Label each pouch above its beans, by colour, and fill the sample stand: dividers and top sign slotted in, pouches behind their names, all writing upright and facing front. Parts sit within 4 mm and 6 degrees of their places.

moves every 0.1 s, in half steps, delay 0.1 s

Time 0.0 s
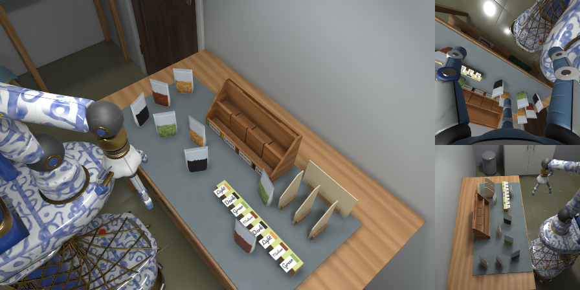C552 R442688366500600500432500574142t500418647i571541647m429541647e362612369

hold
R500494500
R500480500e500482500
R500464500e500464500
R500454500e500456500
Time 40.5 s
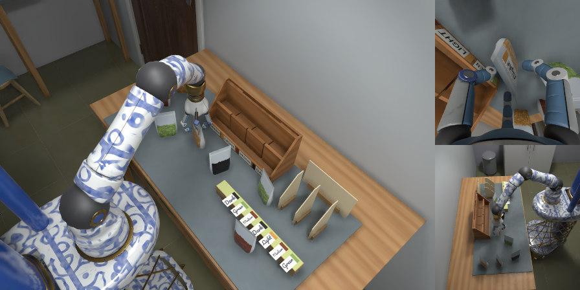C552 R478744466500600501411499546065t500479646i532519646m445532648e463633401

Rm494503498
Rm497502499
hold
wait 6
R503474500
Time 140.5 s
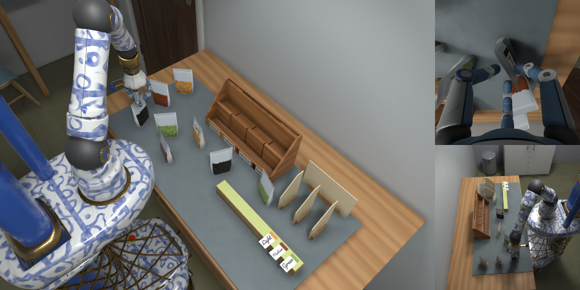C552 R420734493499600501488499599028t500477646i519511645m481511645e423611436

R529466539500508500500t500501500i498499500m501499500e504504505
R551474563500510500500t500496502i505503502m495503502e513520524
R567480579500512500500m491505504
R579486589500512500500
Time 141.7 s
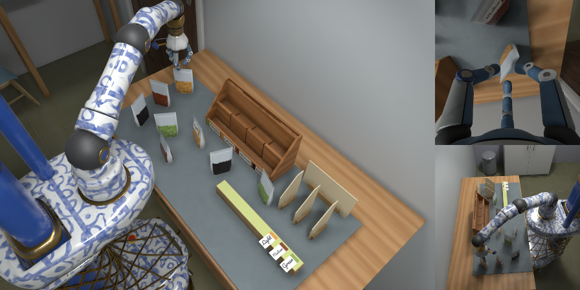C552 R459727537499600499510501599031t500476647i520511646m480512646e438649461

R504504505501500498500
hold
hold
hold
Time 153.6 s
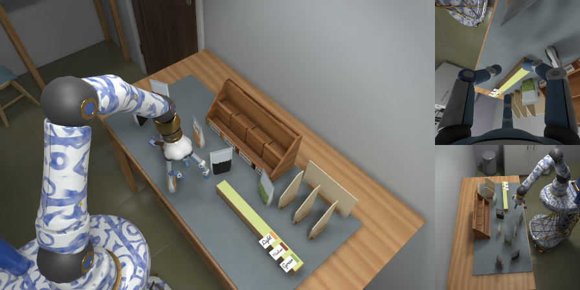C552 R478727396525594478572497570069t500479646i532519647m440535647e432610361

R579534436465454490500
R579536436464454492500
R580536434464456492500
R580534434463458494500
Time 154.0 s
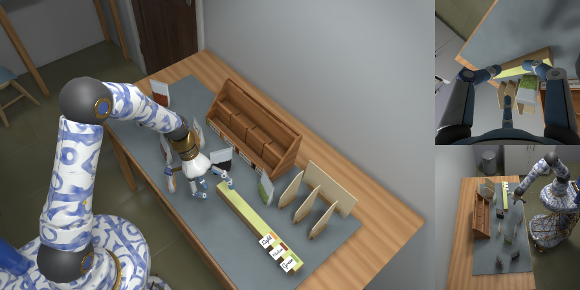C552 R494733384539586467547512587070t500479646i532519647m439535647e436614366

R580534434459458496500
R581534432458460497500
R580534434458462497500
R580536434457464499500
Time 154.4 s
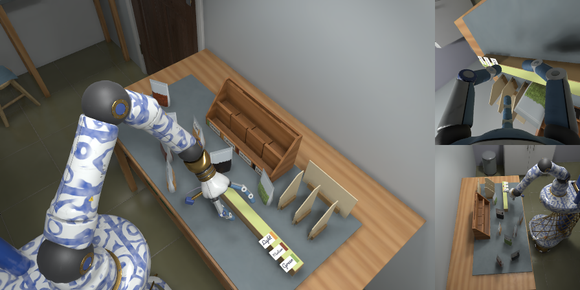C552 R514741367554572456517542589070t500479646i532519647m439535647e443627376

R579536436456466501500
R573532441458470500500
R560526449463476501500
R541518465473484501500
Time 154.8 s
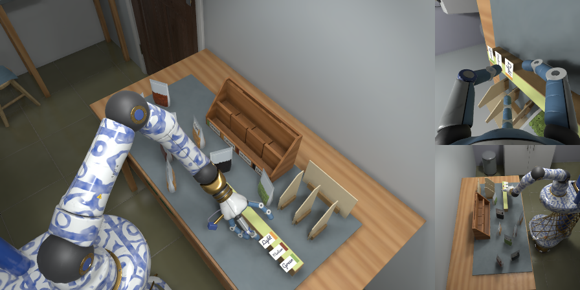C552 R530748355563558449498568573070t500479646i532519647m439535647e449642384

R525512478486490500500
R512506489493496500500
hold
R500500500
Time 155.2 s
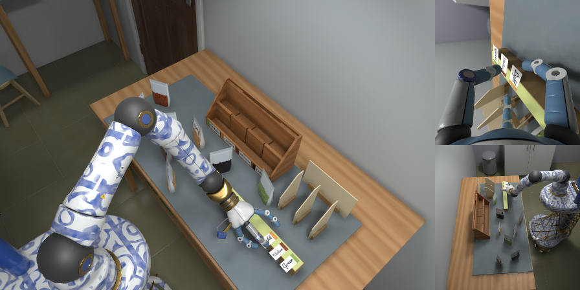C552 R534749352565554447495573568070t500479646i532519647m439535647e450646385

hold
hold
hold
R500508500
R502516501503500500500
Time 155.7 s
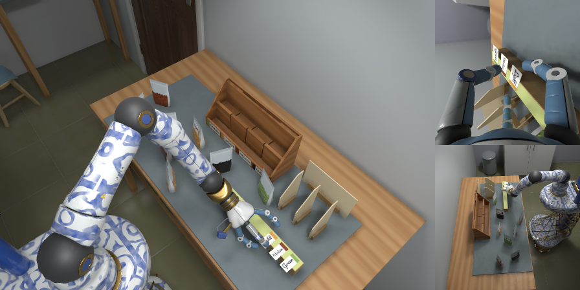C552 R533750352565554447495573568070t500479646i532519647m439535647e450646386

R502518501
R500514503
R500508503
R500504500
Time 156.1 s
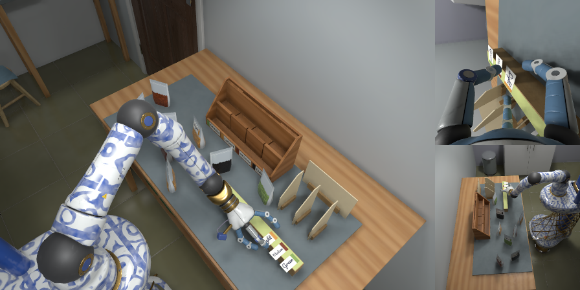C552 R534753352566554448495572569070t500479646i532519647m439535647e451649386

hold
hold
Rt500509501i491495500
Ri494496502
Rt500510500i494496502
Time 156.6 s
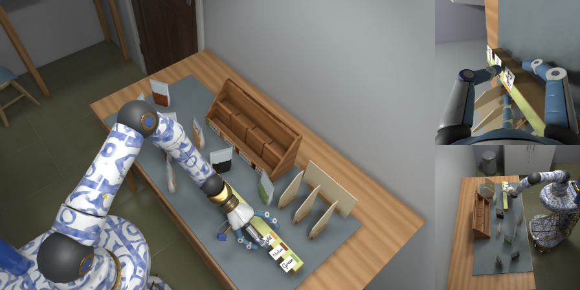C552 R534753352566554448495572569068t500481647i531518647m439535647e451649386

Rt500507499i494496502
Ri493496501
Ri493496501
Ri492495500
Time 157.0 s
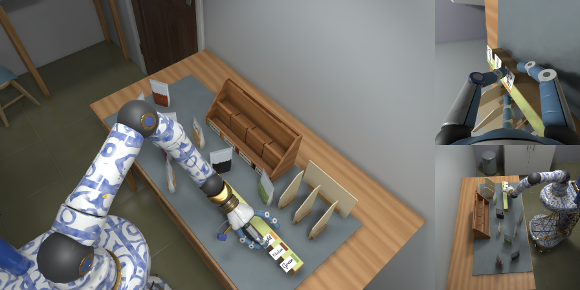C552 R534753352566554448495572569053t500492646i522512649m439535647e451649386

Ri491495499
Ri490494497
Ri490495497
hold
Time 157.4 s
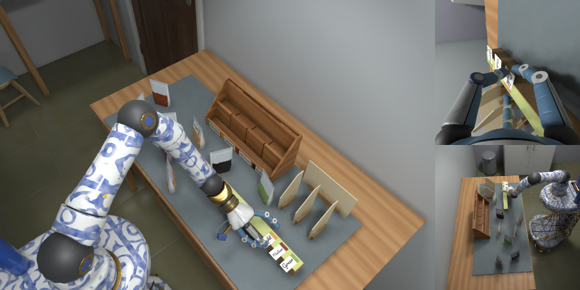C552 R534753352566554448495572569046t500492646i512507648m439535647e451649386

hold
R500496500i495497498
R500492500t500500501i492496497
R500488500i491496496
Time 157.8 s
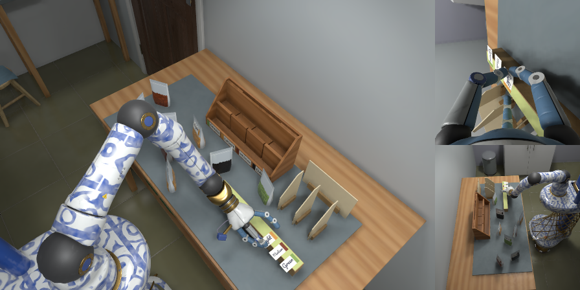C552 R534753352566554448495572569043t500492646i509505648m439535647e451649386

R500484500i490496496
R500476500t500501500i490496495
R500470500t500502499i493496495
R501480498t500503497i497497496
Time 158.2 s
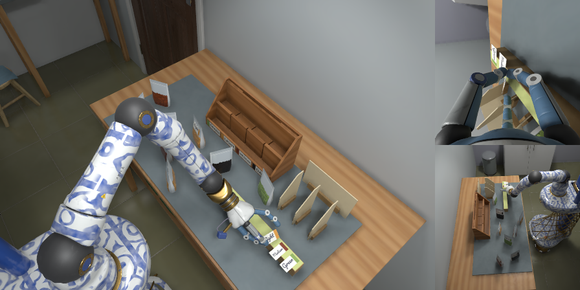C552 R534748352566554448495572569040t500491648i502504646m439535647e450644385

R501492498
hold
hold
R500486500t500501500i504500502
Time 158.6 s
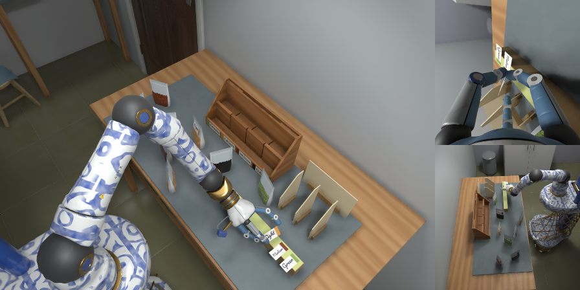C552 R534747352566554448495572569040t500491646i502504644m439535647e450643384

R500472500i501500501
R497466500502502501500t500499500i500501500
R493468503504506501500t500499500i500500499m499501500
R480470511510512500500t500498500i501501499m498501500
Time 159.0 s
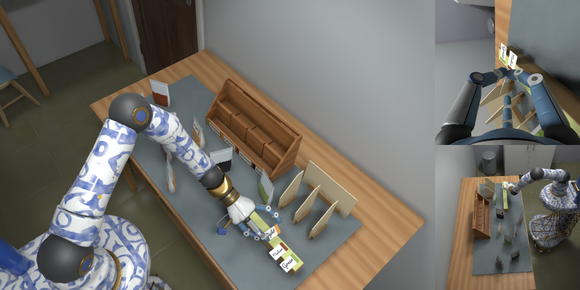C552 R533741352565555448495572570041t500490647i503505644m439535647e449637381

R465472519514516500500t500497500i503501500m497502500
R449472528517518500500t500492500i508504501m495503500
R437472531517520500500t500482500i522511502m492505500
R429474536514522500500t500475500i533516501
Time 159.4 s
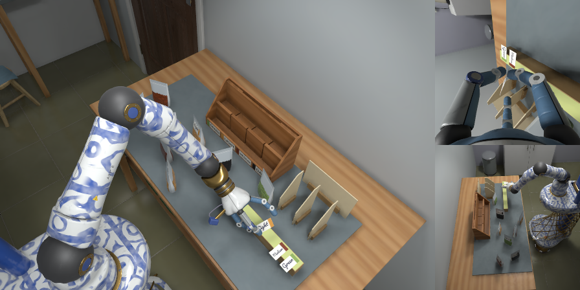C552 R524735357559561447504563577051t500485647i507507644m434538647e444627376

R425474538514522500500t500472500i543522498
R424474539514522500500t500472500i545523494
R425474538513522499500t500477500i540522491
R424474539513522499500i529516491
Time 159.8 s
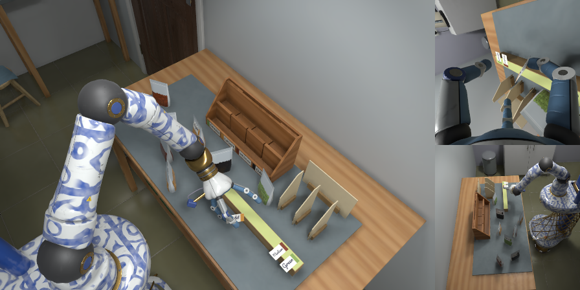C552 R510730364552566446515555582104t500456647i547526644m429541647e439621373

R426474539512522501500i516509494
R425474538512524501500i504503499
R425474538510524500500i499500502
R426476539510522500500i495498504
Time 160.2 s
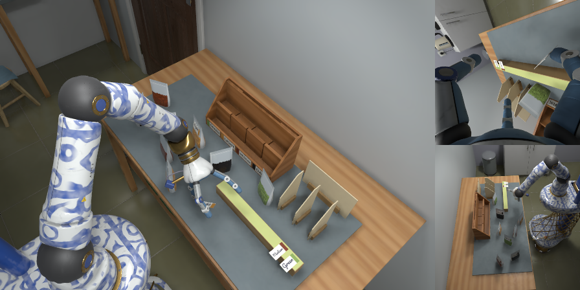C552 R491723373542572444531547583132t500441647i571540639m429541647e431615369

R425476541510522500500i490495505
R426476539508524499500t500501499i487493505
R425476541508524499500i487493505
R425478541508524499500i488493504
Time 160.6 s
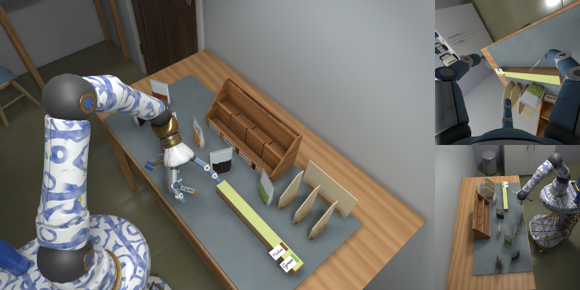C552 R477719381534575443544541580126t500441647i563536643m429541647e427613367

R425480541507524500500i490494503
R426482543507526500500i492496502
R427488544506528499500i494497501
R433498543506526499500
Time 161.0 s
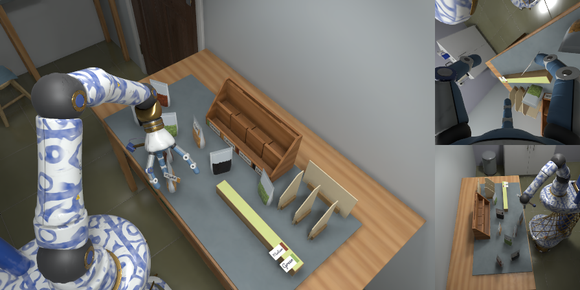C552 R458714391523578442560535572115t500442646i550529647m429541647e422613368

R443506540506524499500t500499501
R458514536504522498500i500500499
R469520530501518498500i501501499
R482518522501512498500i502501499m501499500
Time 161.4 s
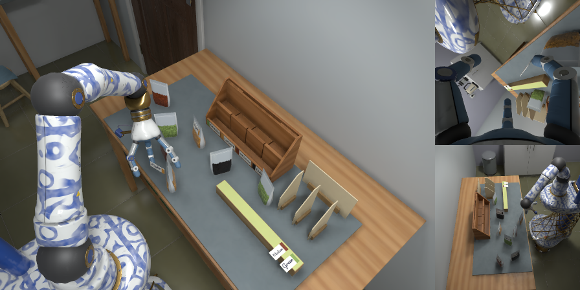C552 R447715398515580442571532563114t500441647i547527648m429541647e420616372

R492512511500508500500i502502499m502499500
R497506505502504501500i502501500m503498500
Ri502501500m503498500
Ri502501500m504498500
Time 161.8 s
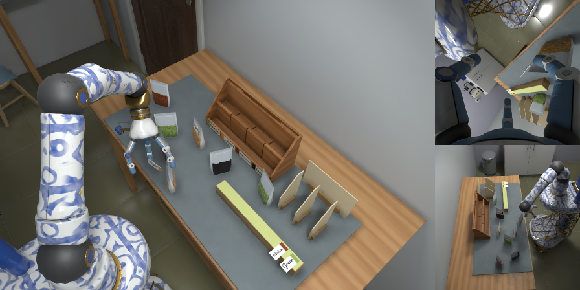C552 R444718402512580441575532558114t500441647i550529647m432540647e420620375

Ri502501500m504498500
Rm504498500
Rm504498500
Rm503498500
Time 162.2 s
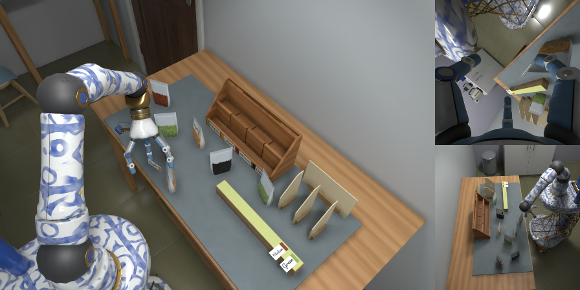C552 R444718402512580441575532558112t500441647i551530647m436537647e420619375

Rm504498500
Rm504498500
Rm504498500
Rm504498500
Rm504497500
Ri500499500m504497500
Rm504497500
Rm504498500
hold
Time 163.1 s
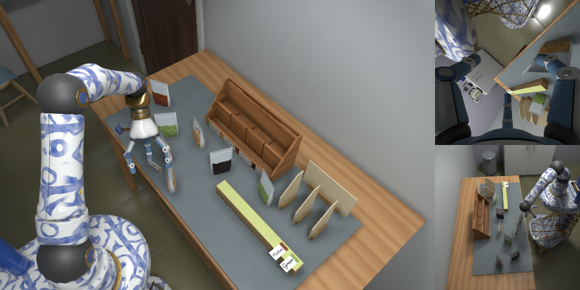C552 R444718402512580441575532558104t500441647i552529647m447531647e420619375

R502504501496494502500
R503510502491486503500
R505518506487480505500i499500500
R505522506483476507500
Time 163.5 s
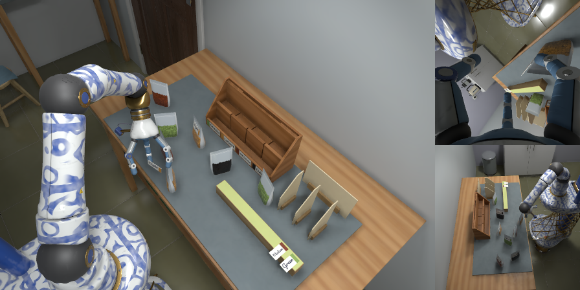C552 R445719402514578438570536562102t500441647i552529647m449530647e420621377

R504532505487480505500
R503546502492488501500
R502548501
R503544502
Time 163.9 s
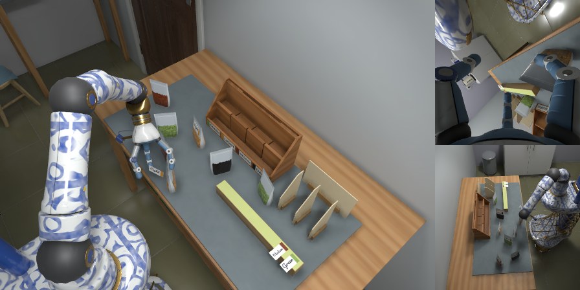C552 R446729403520572434561544566102t500441647i551529647m449530647e420630384

R509528504
R513512506
R515504510
R512502514
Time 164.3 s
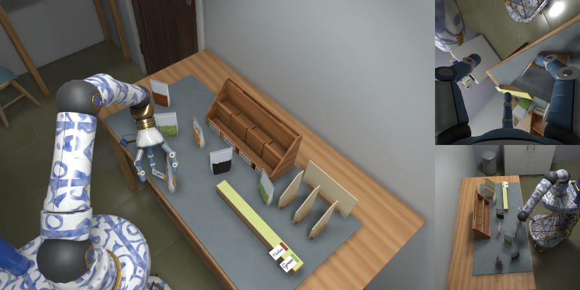C552 R448733405520572434561544566102t500441647i551529647m449530647e422634386

R511502515
R511502515
R512502511
R514502508
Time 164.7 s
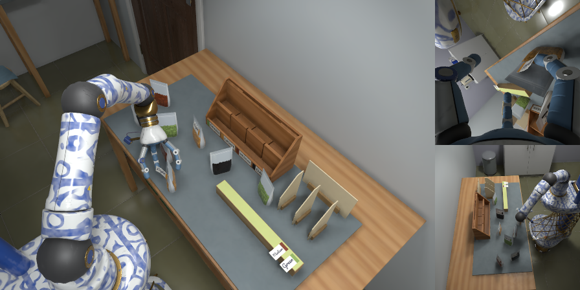C552 R450733408520572434561544566102t500441647i551529647m449530647e423636388

R515502506
R514502505
R512502504
R510502502
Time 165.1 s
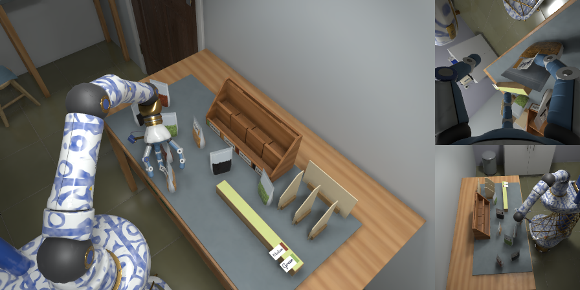C552 R453734409520573434561543566102t500441647i551529647m449530647e424638389

R506502502
hold
R502500501502494501500
R503500502502486501500i499501500
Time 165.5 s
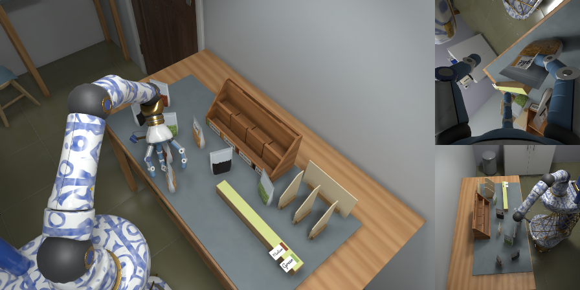C552 R454734409520573434561543566102t500441647i551529647m449530647e425638389

R505500503504476501500
R507500505507468500500
R508500506509464501500
R509502509506462502500i501500500
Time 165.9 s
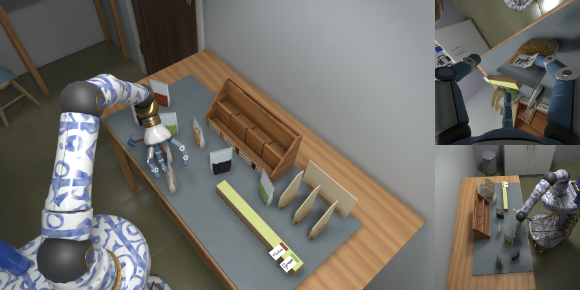C552 R456735410533576444544540580102t500441647i550530647m449530647e422633386

R508502510506462502500
R506500509509462501500
R507500507509464501500
R506500509509462501500
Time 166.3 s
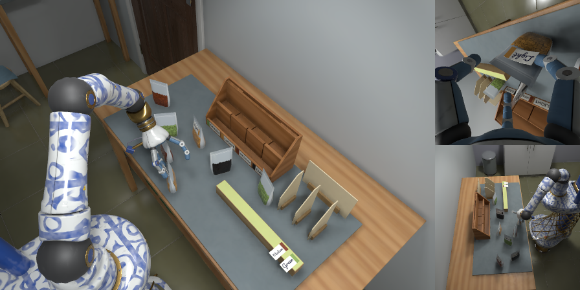C552 R458735413546579460518536592102t500441647i551530647m449530647e418628382

R506500509507462500500
R506500509507464500500
R505500511509464501500i501500500
R504500512509462501500
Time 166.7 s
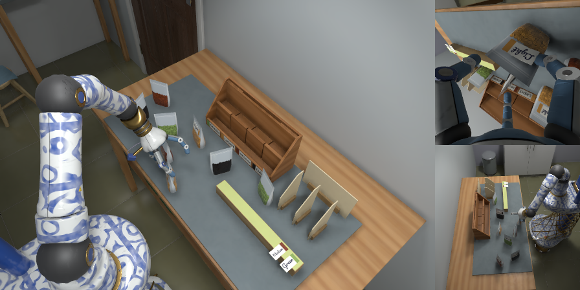C552 R460735415554581476495531595102t500441647i551530647m449530647e417623379

R504500512507462500500
R502500514506464502500
R501500516506468502500i501499500
R501500513506474502500i500499500
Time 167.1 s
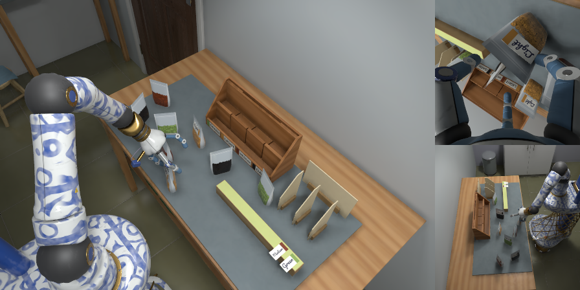C552 R461736420557582498466525590102t500441647i551530647m449530647e414618374

R500500507504484501500
R500500503i499500500
hold
hold
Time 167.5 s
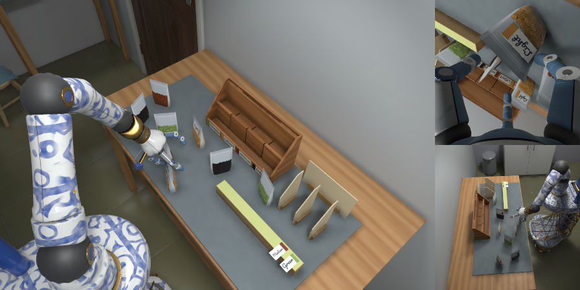C552 R460736421556583504459524588102t500441647i551529647m449530647e414617373

R488498499499496504500t500501500i499500500
R478500497496492512500t500506500i494497500m505497500
R482510490492486526500t500511500i490494500m509494500
R495518487490480539500t500510500i490494500m509494500
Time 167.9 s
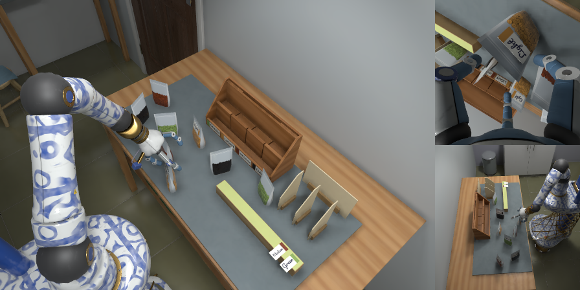C552 R457737420548588504452522585092t500446647i547527647m452528647e418615371

R501522484488474548500t500507500i490494500m510494500
R503522482489472551500t500504500i490494500m510494500
R500520486490474549500t500506500i489494500m510494500
R501516488493478541500t500510500i489494500m511494500
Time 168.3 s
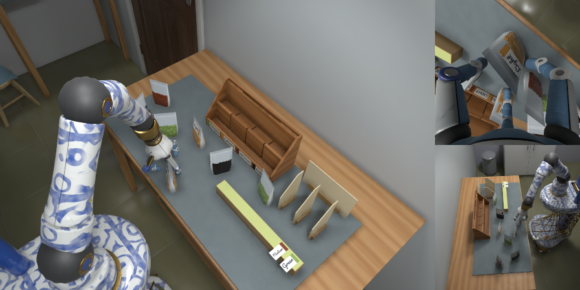C552 R456742416514599502431508572069t500454647i535520647m464521647e441615365

R501510491495484528500t500512500i489494500m511494500
R501506496497490518500t500513500i489494500m511494500
Rt500513500i489494500m511494500
R501502498t500513500i490494500m512493500
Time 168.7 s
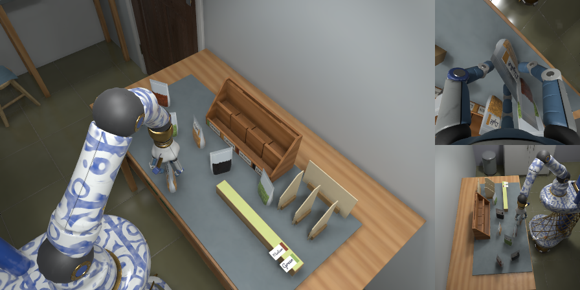C552 R456743415500600501425500566044t500467647i524514647m474515647e451618363

Rt500513500i495497500m506497500
Rt500506499i496497499m506497499
Ri498499499
Rt500504498i492496497m509495497
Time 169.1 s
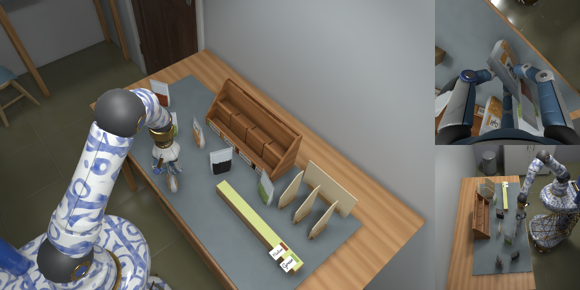C552 R456743415500600501425500566024t500480647i517510647m483510647e452618363

Rt500509496i486493494m513492494
Rt500515493i480489489m519489489
Rt500514493i480488488m519491488
Rt500510495i482489490m514496492
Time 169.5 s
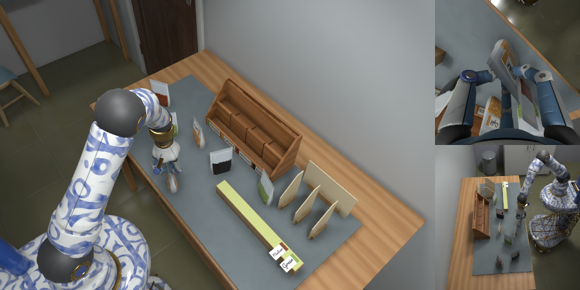C552 R456743415500600501425499566012t500486644i515509646m489501644e452618363

Rt500504498i485489491m509503497
Rt500502500i488490493m506507500
Rt500501500i489490494m505508500
Rt500501500i491490494m504509501
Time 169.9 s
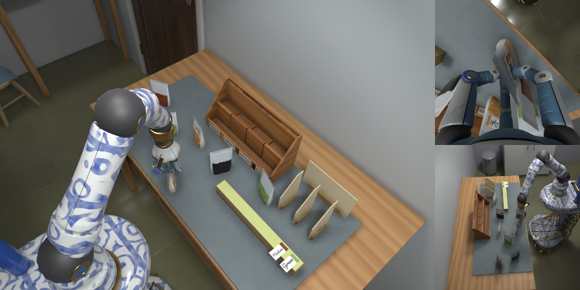C552 R456743415500600501425500566011t500487644i515510646m491499642e452618363

Rt500495500i506504500m493504500
Rt500492500i506504499
Rt500490500i506505499m491504502
Rt500495501i507504499m486508506
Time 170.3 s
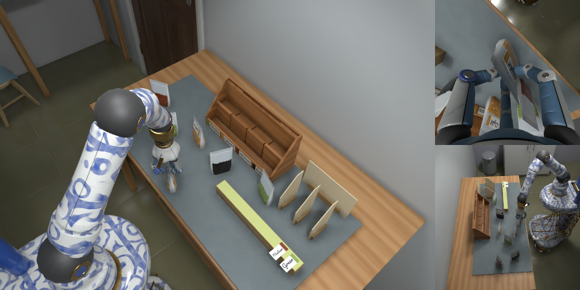C552 R456743415500600501425500566023t500480644i520513646m485503643e452618363

Rt500499501i510505500m487510505
Rt500502502i511505501m487512505
Rm487512503
Rt500501501i505502501m486511502
